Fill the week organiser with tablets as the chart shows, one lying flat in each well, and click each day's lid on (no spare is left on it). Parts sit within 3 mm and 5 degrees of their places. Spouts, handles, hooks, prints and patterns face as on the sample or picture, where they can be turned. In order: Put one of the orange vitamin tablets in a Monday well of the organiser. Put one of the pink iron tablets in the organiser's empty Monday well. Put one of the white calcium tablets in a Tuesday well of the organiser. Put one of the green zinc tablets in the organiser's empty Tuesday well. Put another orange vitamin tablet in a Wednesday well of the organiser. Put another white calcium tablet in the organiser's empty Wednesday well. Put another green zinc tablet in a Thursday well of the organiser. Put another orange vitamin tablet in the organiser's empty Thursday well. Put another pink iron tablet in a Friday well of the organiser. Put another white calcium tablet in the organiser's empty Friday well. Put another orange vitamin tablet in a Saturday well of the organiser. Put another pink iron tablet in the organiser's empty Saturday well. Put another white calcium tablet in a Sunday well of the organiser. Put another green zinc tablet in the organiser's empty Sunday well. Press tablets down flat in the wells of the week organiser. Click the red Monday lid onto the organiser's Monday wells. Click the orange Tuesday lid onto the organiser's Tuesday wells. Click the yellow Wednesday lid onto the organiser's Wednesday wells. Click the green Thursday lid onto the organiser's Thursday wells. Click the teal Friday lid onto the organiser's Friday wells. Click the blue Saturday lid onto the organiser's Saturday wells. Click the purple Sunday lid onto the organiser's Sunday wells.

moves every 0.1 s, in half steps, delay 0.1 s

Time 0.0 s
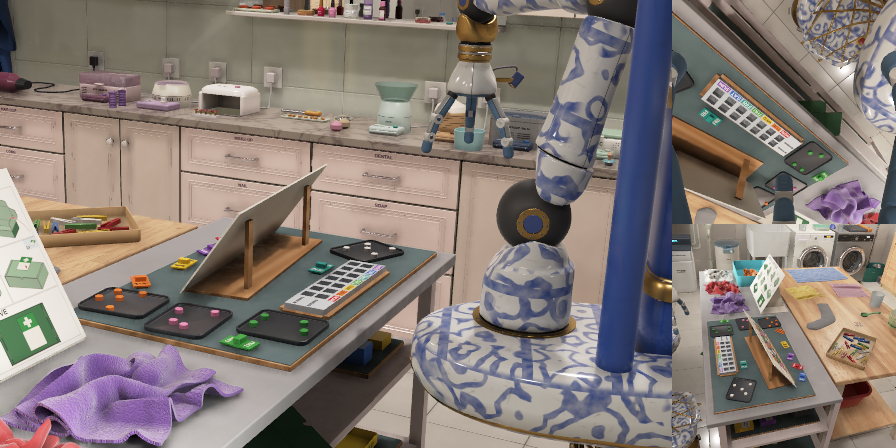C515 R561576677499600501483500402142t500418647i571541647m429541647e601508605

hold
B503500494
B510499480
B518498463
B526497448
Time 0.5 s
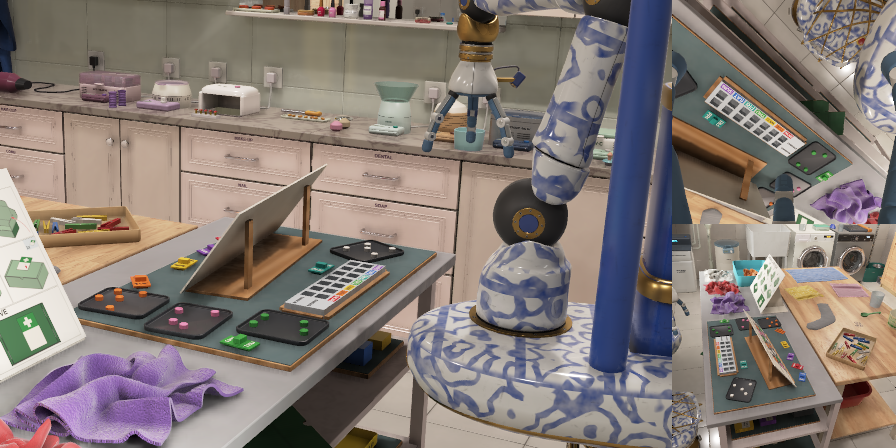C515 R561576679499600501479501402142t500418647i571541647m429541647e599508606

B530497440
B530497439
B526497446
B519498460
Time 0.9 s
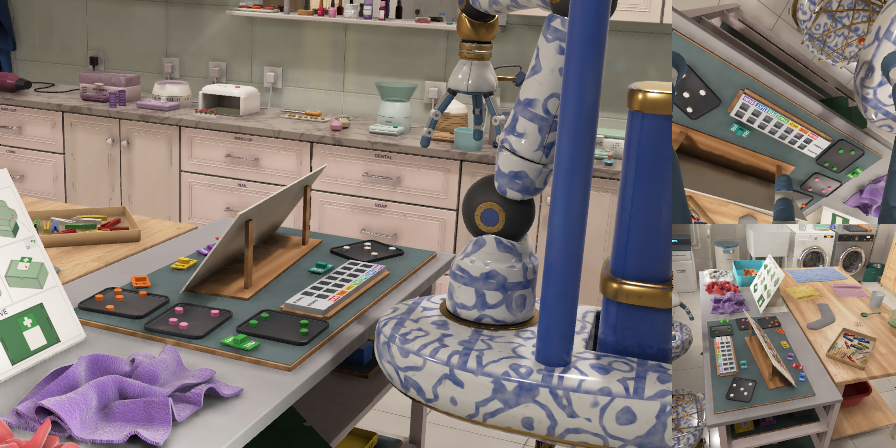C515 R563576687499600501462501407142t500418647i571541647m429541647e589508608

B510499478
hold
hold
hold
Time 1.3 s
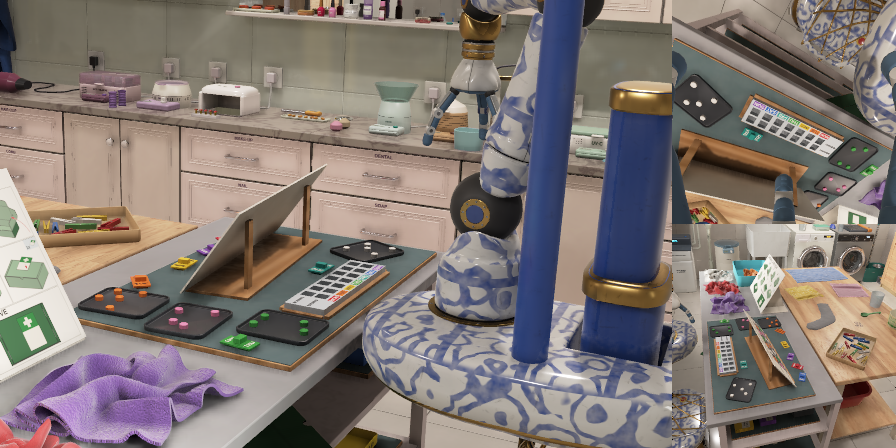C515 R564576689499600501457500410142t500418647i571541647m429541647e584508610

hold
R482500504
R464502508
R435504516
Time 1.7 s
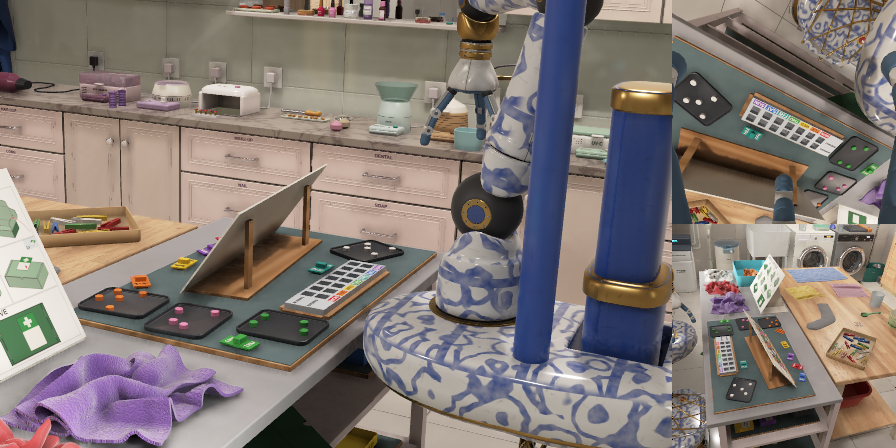C515 R562576690499600501457500410142t500418647i571541647m429541647e584508610

R413504520
R400504523
R397504525
R394504526
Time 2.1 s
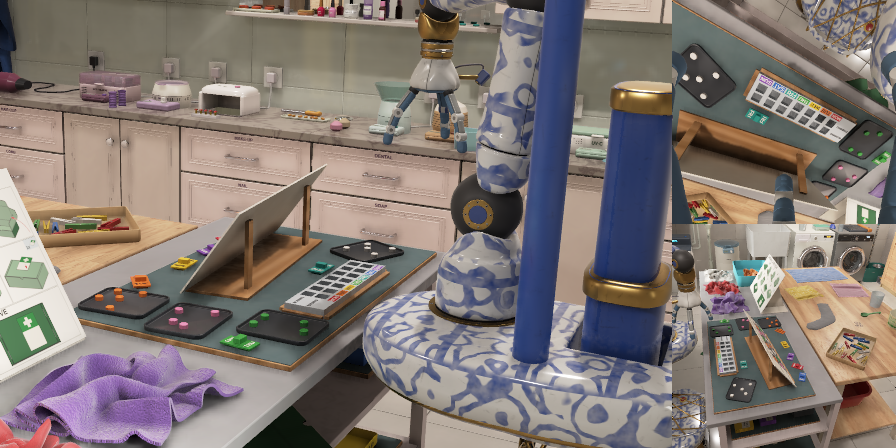C515 R544577694500600500457500410142t500418647i571541647m429541647e573506616

R394504526
R395506525
R395506525499500502500
R395504525
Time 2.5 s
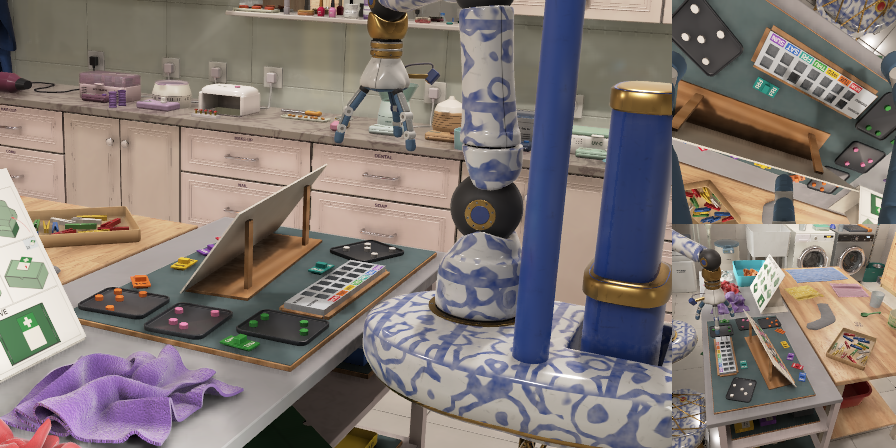C515 R521578699500600500457501410142t500418647i571541647m429541647e555506624

R395504525
R395504525
R397504525
R400504527
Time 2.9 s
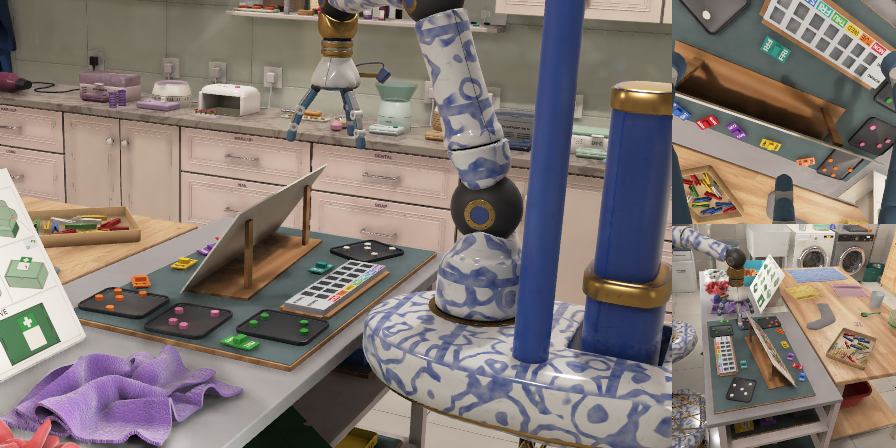C515 R499579704500600500457500410142t500418647i571541647m429541647e536510630

R407504524
R420504519500500500500
R435504516
R455502513
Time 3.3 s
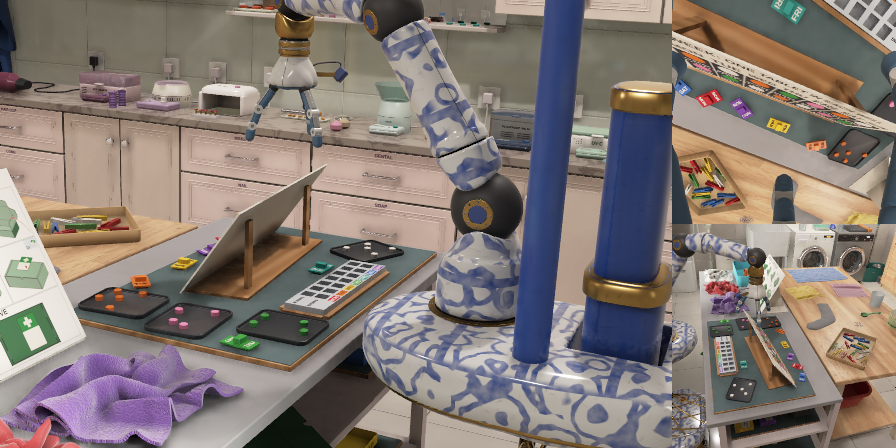C515 R482580708501600500457500410142t500418647i571541647m429541647e522518638

R471500508e478516509
R485500503e487508503
R496500500e496502498
hold
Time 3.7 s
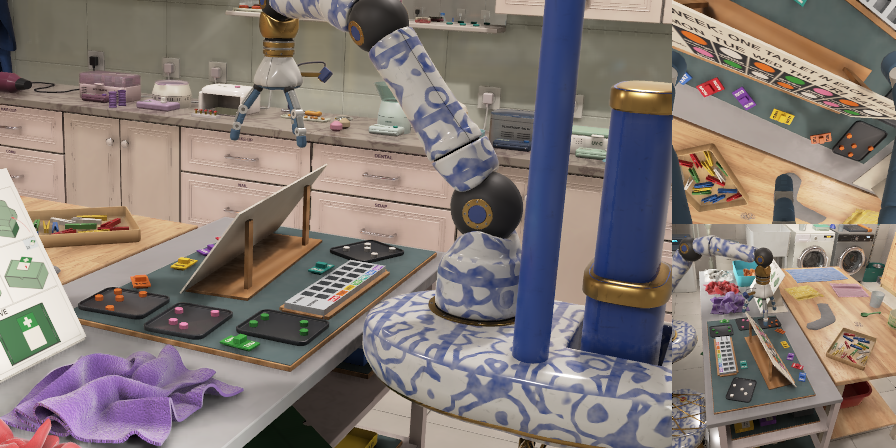C515 R474581710501600500457500410142t500418647i571541647m429541647e517522641

hold
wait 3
R501498503
hold
hold
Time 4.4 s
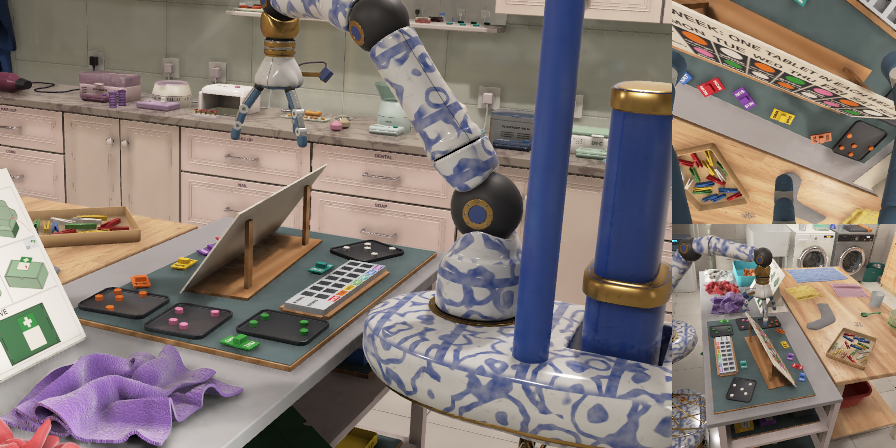C515 R474580710500600500457500410142t500418647i571541647m429541647e517522641

hold
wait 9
R496490495500510500500t500503500i498499500m502499500
R489482490500522500500t500508500i493496500m507496500
R479494480500544500500t500512500i490494500m510494500
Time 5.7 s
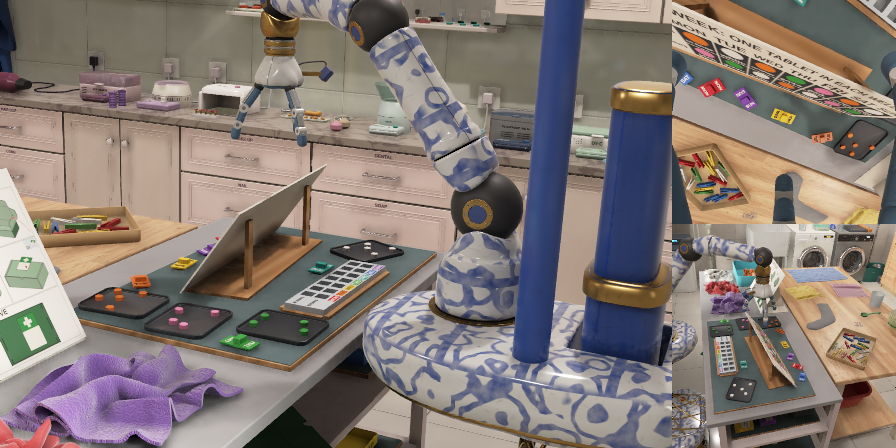C515 R474580710500600500455500411142t500419647i570541647m430541647e517522641

R471514474500564500500t500510500i491495500m509495500
R466524471501574498500t500508500i491495500m509495500
R466526474501574498500t500506500i491495500m509495500
R468528475500574500500t500505500i491495500m509495500e473512477
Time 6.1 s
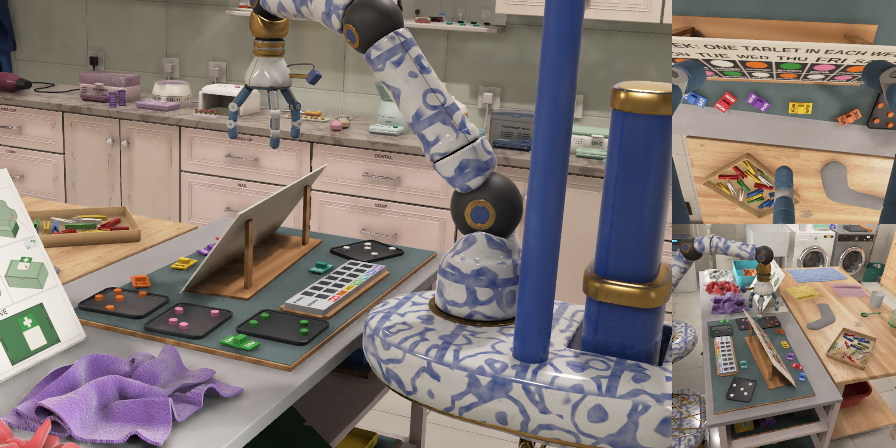C515 R469581705500600500422500437119t500432647i558534647m441534647e514523638

R469528473500574500500t500506500i491495500m509495500e473514475
R469528473500574500500t500507500i491495500m509495500
R469528473500576500500t500507500i491494500m509494500
R469528473500576500500t500508499i490494499m510494499
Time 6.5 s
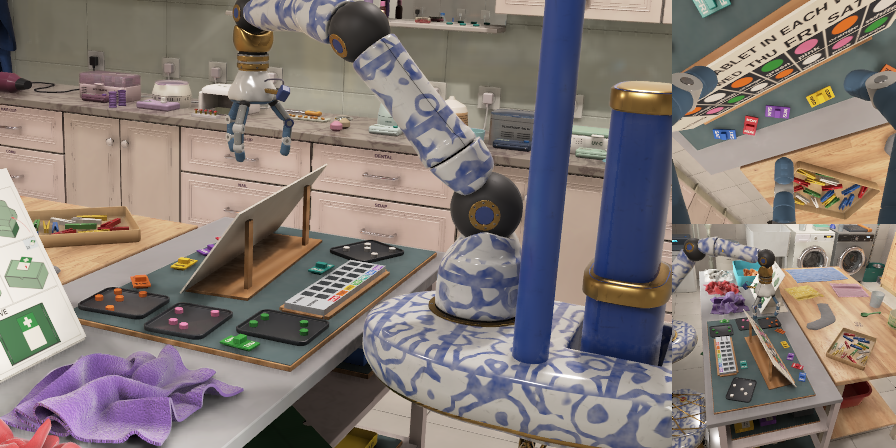C515 R463586700500600500402500480100t500439647i549528647m451528647e508526633

R469528473501574498500t500508499i490494495m510494495
R470528475501574498500t500508500i490494491m510494491
R468528475500574500500t500508500i489494487m511494487e470522475
R469528473500576500500t500511494i490494490m510495490e471524474
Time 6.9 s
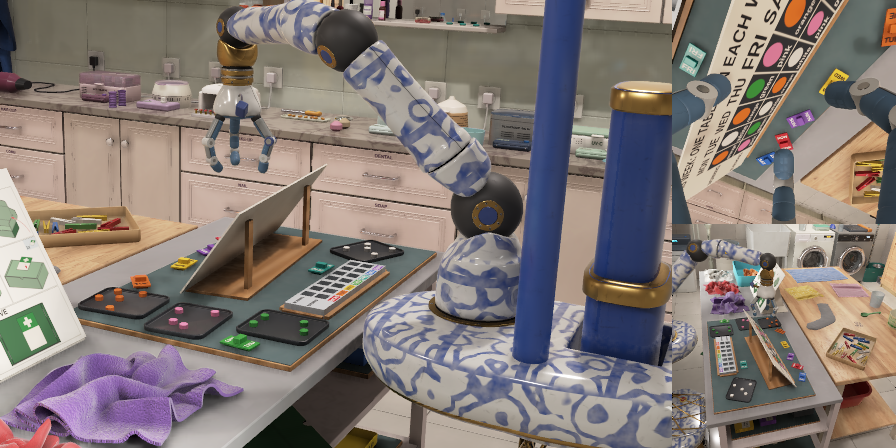C515 R456593694501600500406500535073t500449646i536521644m464521644e503529628

R469528473500576500500t500512491i491495495m509495495e474524476
R469528473500574500500t500512488i491495498m509495498
R469528473500574500500t500511492i495497500m505497500
R469528473501576498500t500508495i495497500m504497500
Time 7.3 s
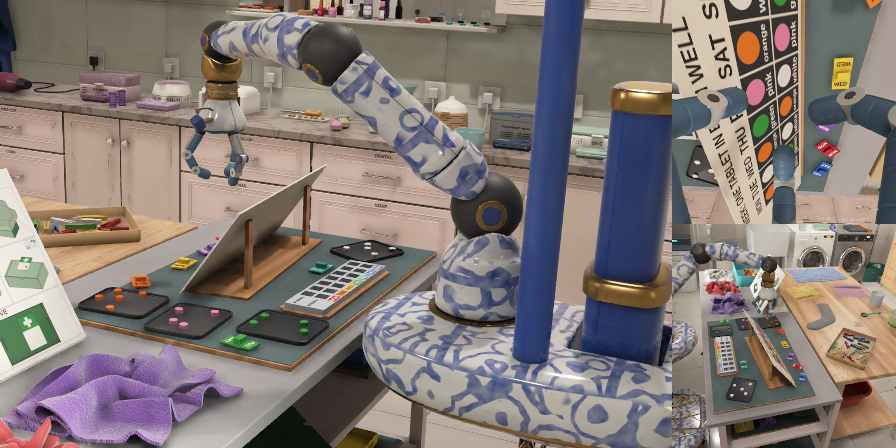C515 R449599688500600500444500583042t500465637i522513633m477513633e497534623

R470528475501574498500t500507498m503498500
R470530475500574500500t500507499e475530478
R469530473502574501500t500504500m501500500e474532476
R463534467502566501500t500505498i493496496m506497496
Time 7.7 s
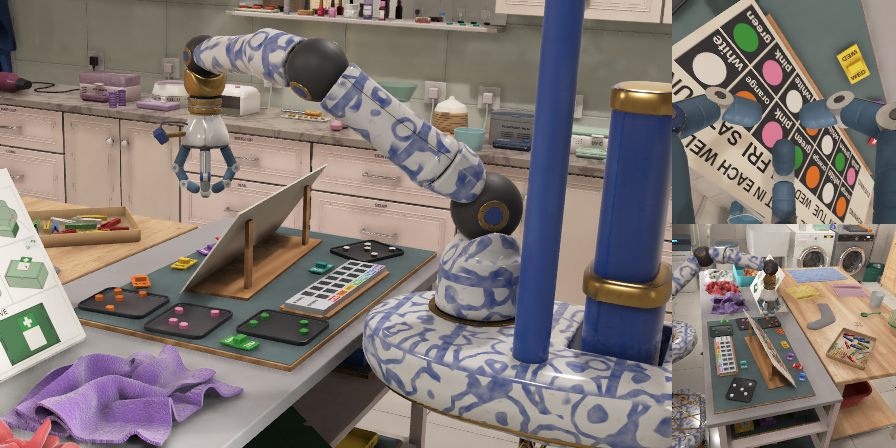C515 R442606682500600500496500600028t500475633i518510633m482510633e492540619

R456538464500552500500t500501500i499500500m501500500
R445550454500530500500t500502499i497498498m503498498
R436560445t500501501i503502502m498501502
R430564439
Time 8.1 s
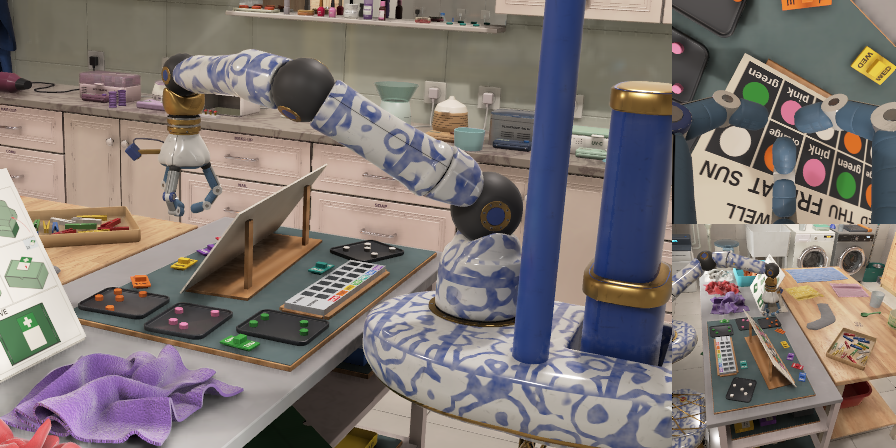C515 R434613676500600500533500594021t500479632i515509631m485509631e487548615

R429564441
R433564443
R435562446e477560497
R447554455
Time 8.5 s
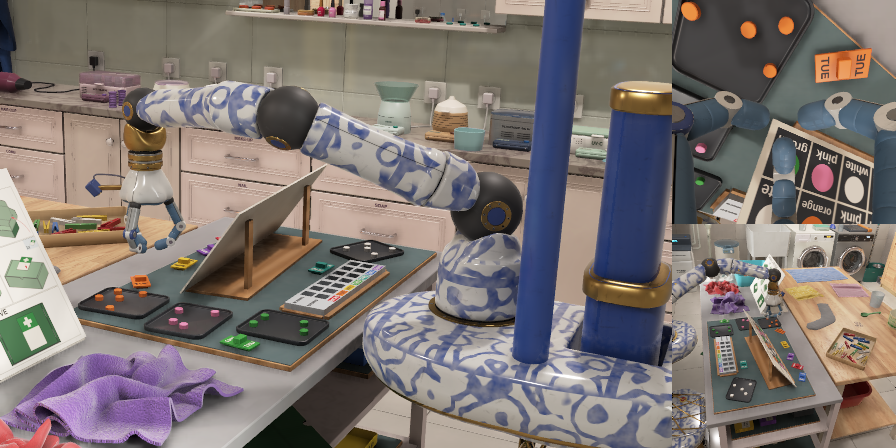C515 R418628661501600500534500594023t500480632i517510633m483510633e482558613

R458546465
R474536480
R488528492
R496514498
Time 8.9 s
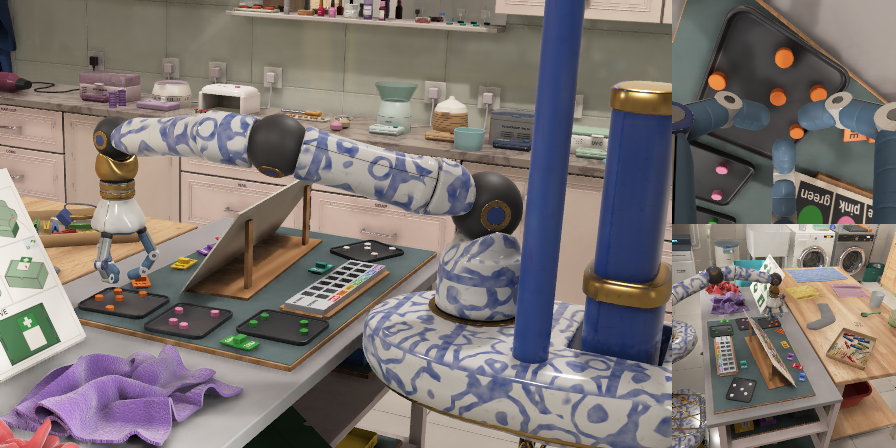C515 R408639654500600500534500594024t500480633i517510633m483510633e479568614

hold
hold
hold
R502506496
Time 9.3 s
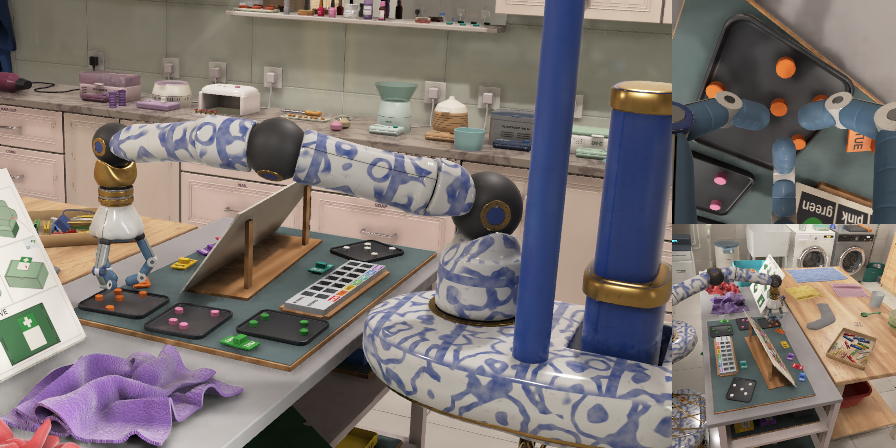C515 R408640653500600500534500594024t500480633i517510633m483510633e478569614

R502516492
R501520494
R501520498
R500516500
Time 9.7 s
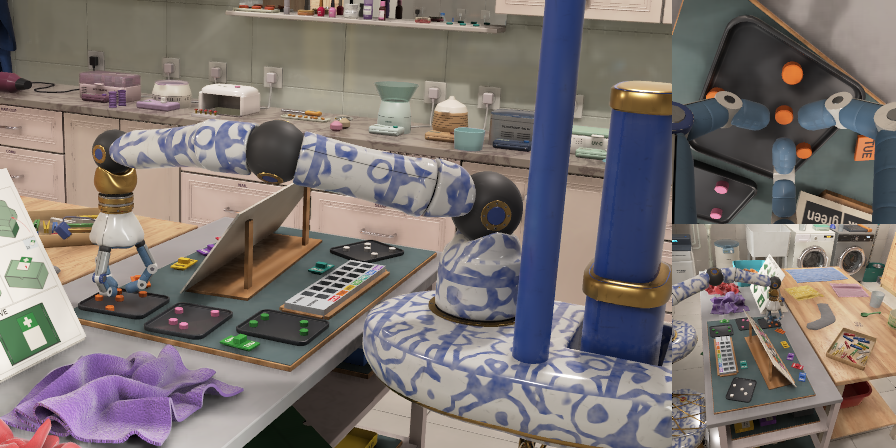C515 R408644652500600500534500594024t500480633i517510633m483510633e478570613

R500512500
R500510500
R500508500
hold
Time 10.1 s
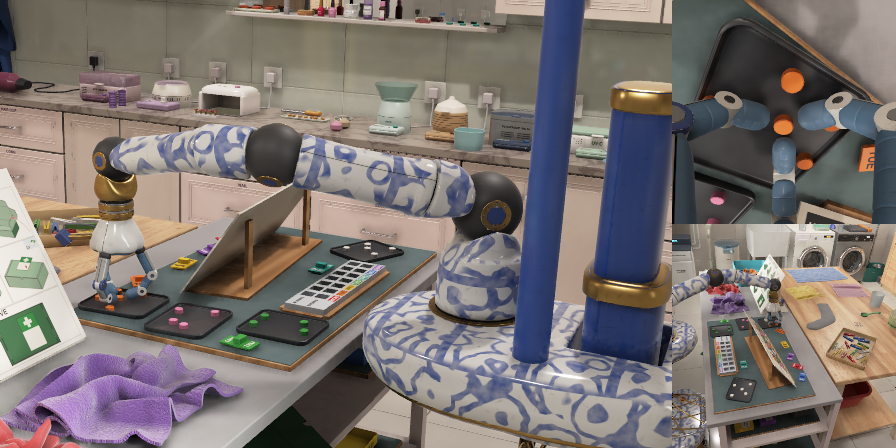C515 R408646652500600500534500594024t500480633i517510633m483510633e478571613

hold
hold
R500502500
R500504500
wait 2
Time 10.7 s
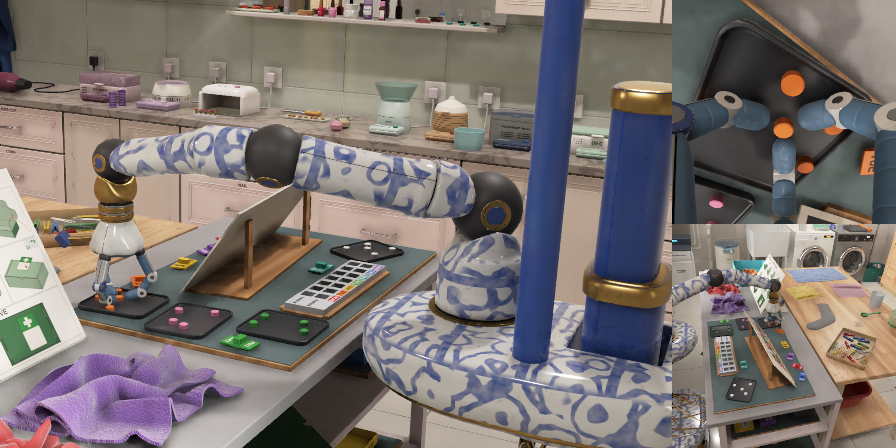C515 R408647652500600500534500594023t500480633i517510633m483510633e478572613

R500502500
R500504500
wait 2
Rt500505500i496498500m504498500
hold
Rt500505500i496498500m504498500
Rt500504500i496498500m504498500
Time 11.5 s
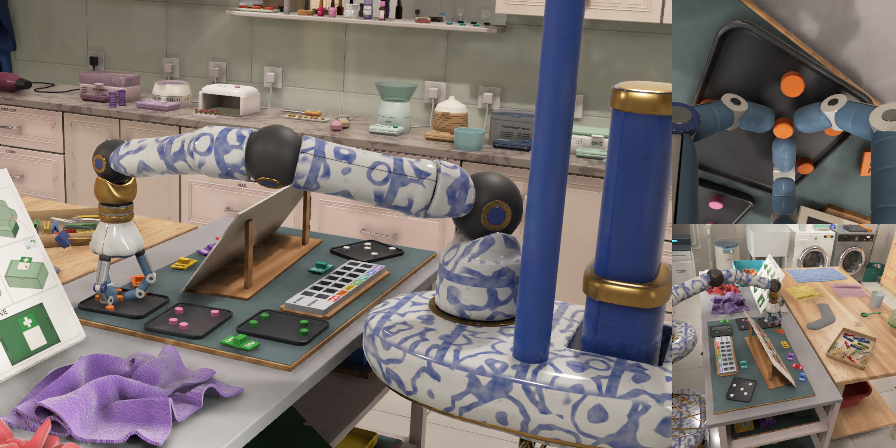C515 R408647652500600500534500594016t500484632i514508632m486508632e478572613

Ri497498501m504498501
Rt500499501i499499501m500500501
Rt500501499i497498498m503498498
Rt500505496i493496494m507496494
Rt500508494i491494492m510494492
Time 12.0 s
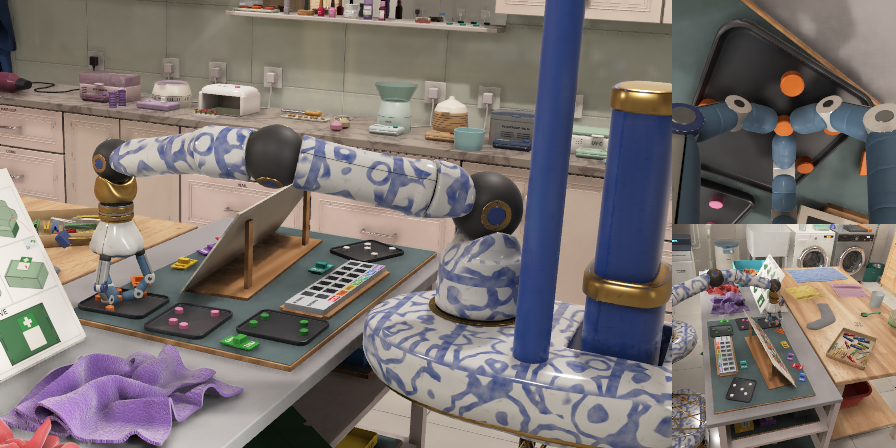C515 R408647652500600500534500594012t500486633i512507633m488507633e478572613

Rt500507496i491495494
R503492499
R505476498t500506497m508495495
R522464489500494500500
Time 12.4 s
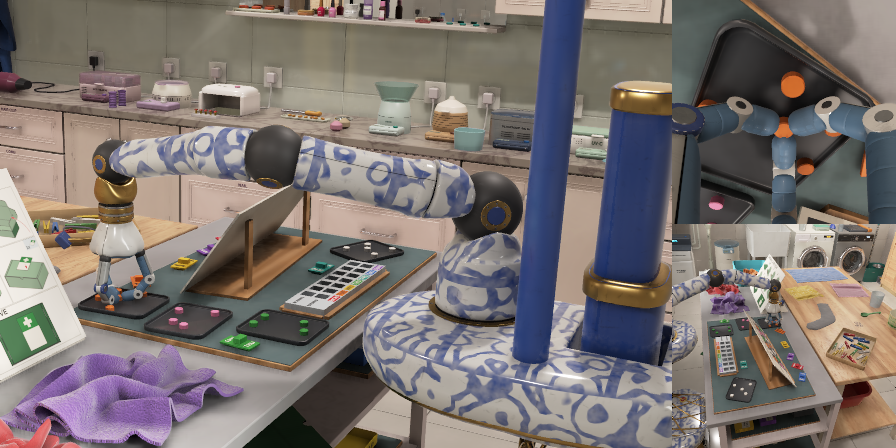C515 R408648652500600500534500594009t500487631i511506631m489506631e478572612

R552462473500482500500i492495494m508495494e521442434
R579468460500474500500e533428414
R593478456500472500500e544426415
R600486455499470497500e550430425
